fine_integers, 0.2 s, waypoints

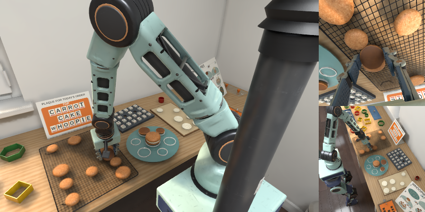R 453 168 48, 36 -10 -93, 15 99 -5, 53. Base. Camera -157 360 647, 69 -53 -50, -59 -80 3
45261,16820,4785,1981,27549,-1063,5336,0,0,0

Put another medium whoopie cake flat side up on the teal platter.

45250,16750,5835,1970,27546,-1055,5066,1,-14,0
